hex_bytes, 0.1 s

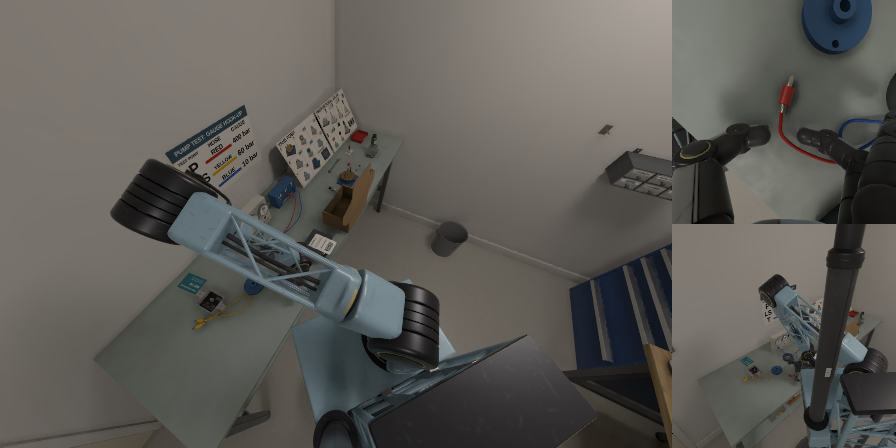R -208 970 386, -28 96 1, -35 -11 93, 31, tips 0 -29 158, 30 125 157, 0 26 160, -30 125 157. Base. Camera 987, 0 80 60, 100 0 0

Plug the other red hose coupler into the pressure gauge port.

80D8057CF812807823CB8800800800800800800800800800800800800800800800
